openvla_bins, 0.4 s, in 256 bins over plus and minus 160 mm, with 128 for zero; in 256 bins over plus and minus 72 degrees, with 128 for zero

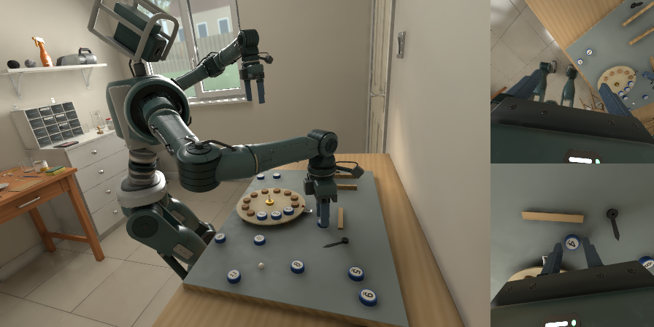R 209 144 700, 12 93 35, -4 35 -93, 38. L 38 -246 990, 13 93 35, 35 29 -89, 110. Base. Camera 453, -13 -93 -36

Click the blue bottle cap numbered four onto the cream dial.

129 135 130 128 128 128 89 128 128 128 128 128 128 255 128 128 128
